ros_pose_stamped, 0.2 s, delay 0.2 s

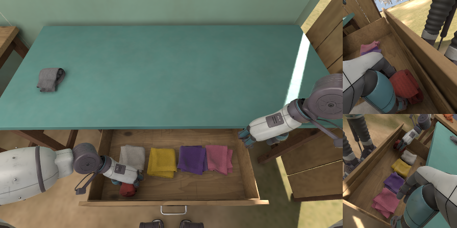R 379 -306 887, 1 -25 -97, 1 97 -25, 43, tips 21 26 153, 30 90 154, 6 90 154. L 275 182 649, -15 2 -99, 0 100 2, 18, tips 22 -37 153, 29 -76 155, 6 -76 154. Base. Head 0 60. Camera 175 0 1439, 50 0 -87, 0 -100 0
right_pose: {position: {x: 0.3792, y: -0.3061, z: 0.8866}, orientation: {x: 0.004, y: 0.992, z: -0.126, w: 0.003}}
right_gripper: {position: 0.0432}
right_thumb: {thumb_x: 0.0213, thumb_y: 0.0263, thumb_z: 0.1533}
right_index: {index_x: 0.0301, index_y: 0.0898, index_z: 0.1544}
right_middle: {middle_x: 0.0056, middle_y: 0.0900, middle_z: 0.1543}
left_pose: {position: {x: 0.2751, y: 0.1815, z: 0.6495}, orientation: {x: 0.002, y: -0.997, z: -0.011, w: 0.075}}
left_gripper: {position: 0.0185}
left_thumb: {thumb_x: 0.0220, thumb_y: -0.0372, thumb_z: 0.1530}
left_index: {index_x: 0.0295, index_y: -0.0764, index_z: 0.1550}
left_middle: {middle_x: 0.0060, middle_y: -0.0757, middle_z: 0.1543}
base: {forward: 0.0000, left: 0.0000, turn_left: 0.000}
head: {pan: 0.001, tilt: 1.052}

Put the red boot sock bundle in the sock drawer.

right_gripper: {position: 0.0428}
right_thumb: {thumb_x: 0.0211, thumb_y: 0.0258, thumb_z: 0.1535}
right_index: {index_x: 0.0302, index_y: 0.0894, index_z: 0.1543}
left_pose: {position: {x: 0.2738, y: 0.1815, z: 0.6441}, orientation: {x: 0.000, y: -0.997, z: -0.011, w: 0.075}}
left_gripper: {position: 0.0165}
left_thumb: {thumb_x: 0.0218, thumb_y: -0.0387, thumb_z: 0.1527}
left_index: {index_x: 0.0295, index_y: -0.0755, index_z: 0.1548}
left_middle: {middle_x: 0.0060, middle_y: -0.0748, middle_z: 0.1539}
base: {forward: -0.0001, left: 0.0001, turn_left: 0.000}
head: {pan: 0.001, tilt: 1.055}
